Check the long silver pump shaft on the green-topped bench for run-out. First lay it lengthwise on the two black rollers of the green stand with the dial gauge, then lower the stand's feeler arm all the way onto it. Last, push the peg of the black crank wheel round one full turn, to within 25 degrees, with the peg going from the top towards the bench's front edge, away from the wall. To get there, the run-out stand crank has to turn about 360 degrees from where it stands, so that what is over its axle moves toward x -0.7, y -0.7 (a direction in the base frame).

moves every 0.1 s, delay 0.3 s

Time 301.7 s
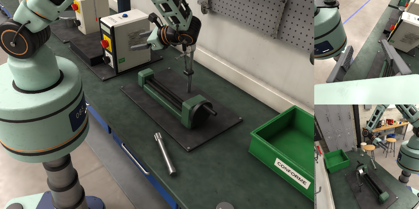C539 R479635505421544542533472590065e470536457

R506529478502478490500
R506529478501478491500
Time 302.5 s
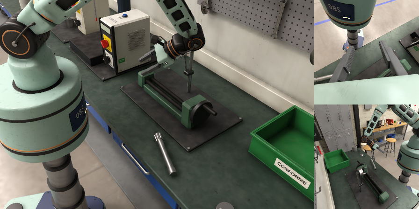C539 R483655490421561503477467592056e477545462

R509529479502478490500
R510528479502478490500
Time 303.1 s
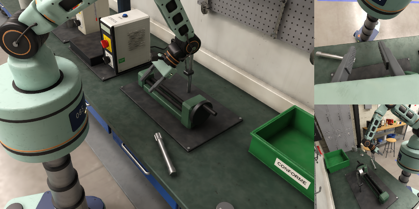C539 R487670479437574477439471574051e479548466

R511528481502479491500
R512529482502479490495
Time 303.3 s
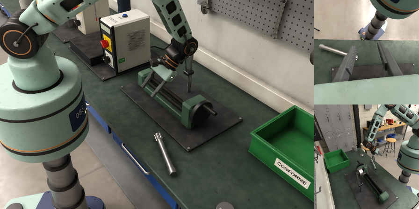C539 R489674477443577471431474567047e480548467

R512529482502478490500
R512530483502478490500
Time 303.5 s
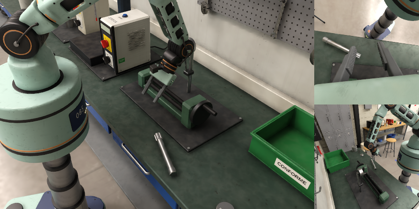C539 R491680473453581464419478555047e480549469

R511531483502478490500
R512532484502479491497
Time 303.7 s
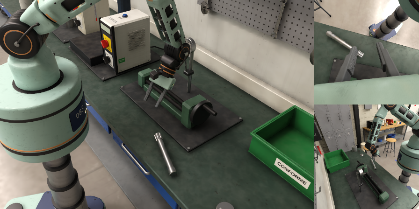C539 R493685469463584460412482544042e481550471

R512532483502478491500
R513533484502478490500
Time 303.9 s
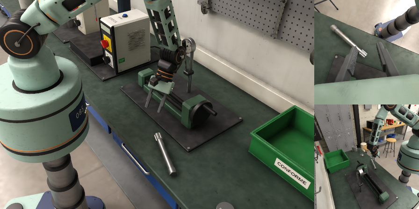C539 R495691466473586456406487532042e481552473

R513535485502478490500e505520534
R512537486502479490497e504526544
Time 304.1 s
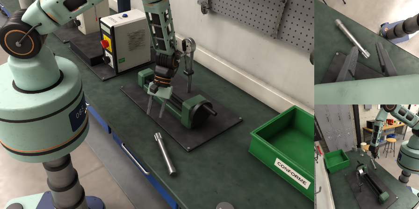C539 R497696463483587454402491519039e482554476

R511535488502481491500e500531555
R508530490501484493500e498531554
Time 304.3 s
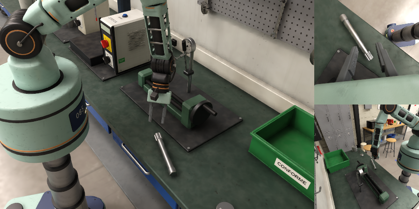C539 R499701461492588454401496509039e483555478

R507525492501486494500e502528531
R506523493501488495500e510523497
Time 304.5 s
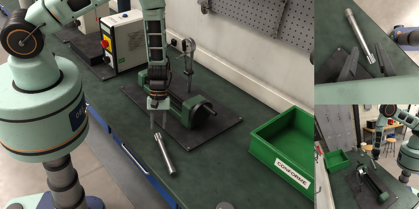C539 R501707459503589455400501497036e484559485

R507525493501488495500e517522473
R507525494501489495500e518522465
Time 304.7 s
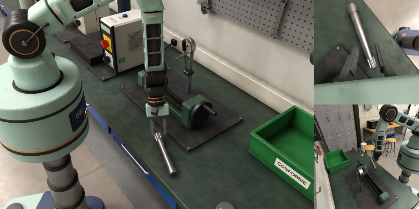C539 R503714457512589456401506485036e484567497

R505517497e513516473
R501508499501496497500e506508486
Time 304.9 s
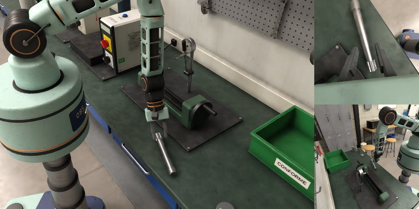C539 R504717456516589457402508480036e485569497

R501502501e502502495
hold
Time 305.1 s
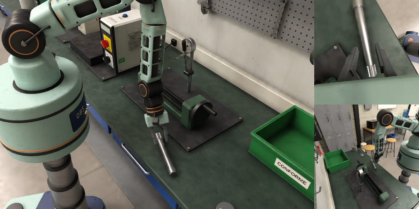C539 R505722454521589459404511474036e489574488

hold
R499499501
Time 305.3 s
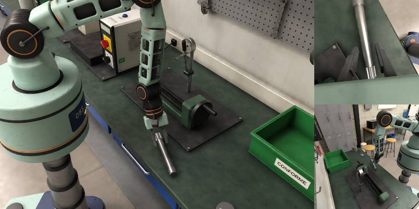C539 R505723454523589459405512473036e490575487

hold
R503505498
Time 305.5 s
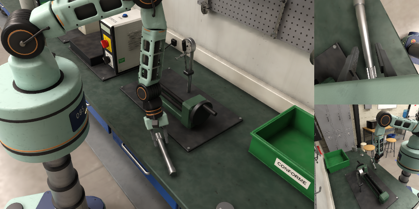C539 R505723454523589460405512472036e490575487

R505515494
R507522491
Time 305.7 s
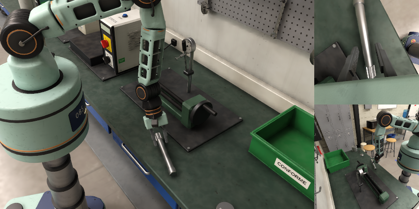C539 R505723455523588460405512472036e490575487

R508525490
R508523492
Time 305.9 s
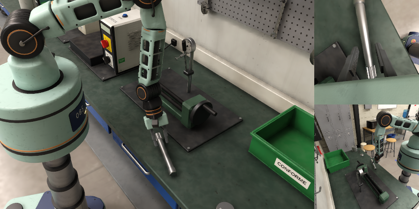C539 R506723455523589460405512472036e490575487

R505519493
R503513495
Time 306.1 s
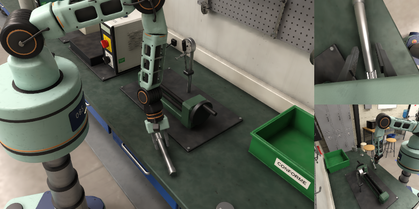C539 R507729452523589460405512472036e492581485

hold
hold
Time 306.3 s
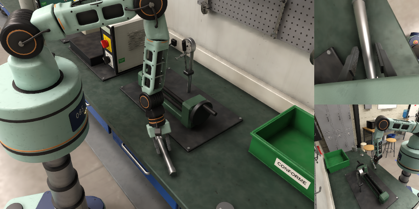C539 R508732451523589459405512472036e492583484

hold
R499500500500500500464
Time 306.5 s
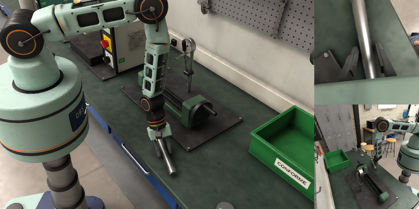C539 R509734450523589460405512472036e493586483

hold
hold
hold
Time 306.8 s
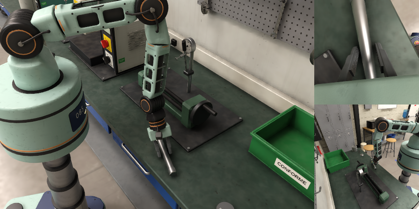C539 R509734450523589460405512472036e493587483

hold
R500500500
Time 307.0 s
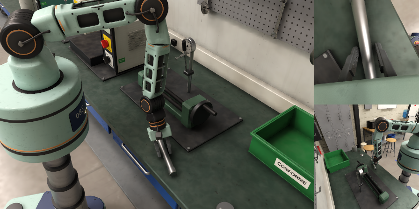C539 R509734450523589460405512472031e493587483

hold
hold
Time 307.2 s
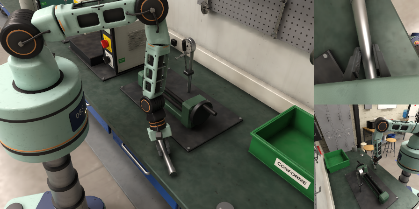C539 R509734450523589460405512472024e493587483

R500488502
R500475506500499500500e493476509
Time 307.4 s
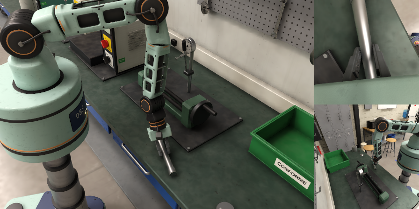C539 R509734450523589460405512472024e494587483

R499460517500497500500e487461519
R497450530500495500500e480455530
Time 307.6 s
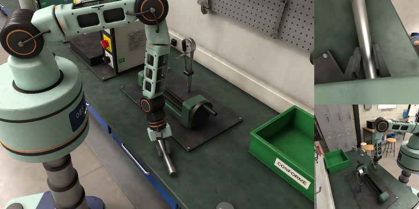C539 R509734450523589460405512472024e494587483

R496450543500494500500e474455541
R495454551499493500500
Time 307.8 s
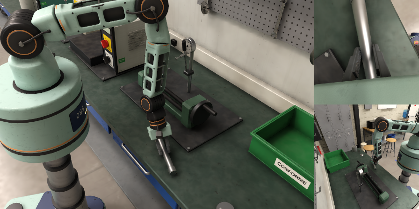C539 R509730451523589460405512472024e492581485

R494462557499492500500
R494467561499491500500
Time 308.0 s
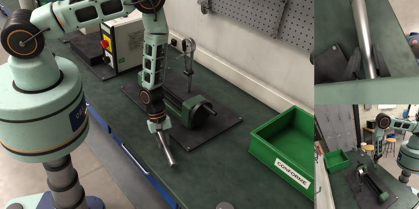C539 R509722457524589461406512469024e488572491

R493474564500491500500
R493479566500491501500e464485547
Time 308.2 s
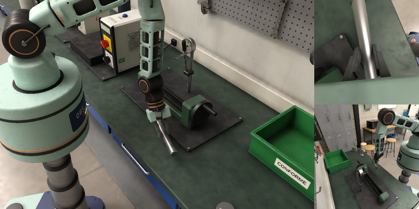C539 R508715466526589462407512465024e483566500

R491486567500491501500e466491544
R492490568500491500500e471497537
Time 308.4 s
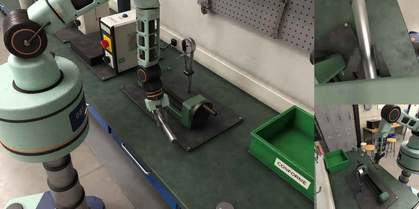C539 R507711474527589462409511461024e480564504

R493494568499492500500e480499525
R496495567500492500500
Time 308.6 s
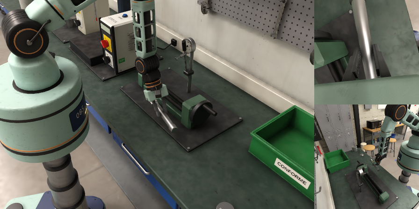C539 R506707487529589464411511455024e471560516

R503496567500493501500
R511497566500493500500
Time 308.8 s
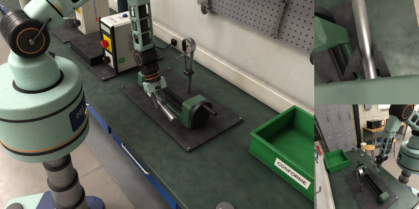C539 R505706499531589466414511450024e467559522

R519499563500494500500
R523502556
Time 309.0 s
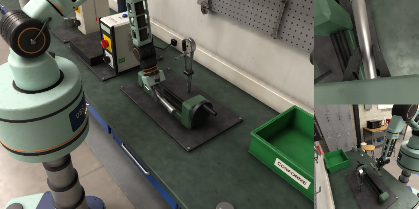C539 R504705508532589466415510448024e466560523

R521510541
R514518524500499500500
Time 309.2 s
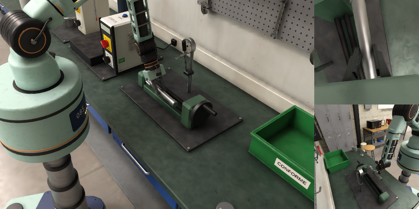C539 R506705519532589467418510444024e466561524

R506516511500499500500
hold
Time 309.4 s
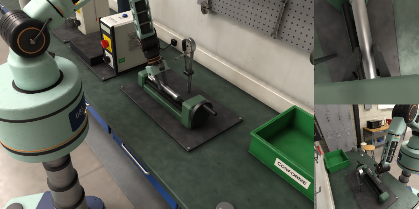C539 R510706530534589468419510442024e467564525

hold
hold
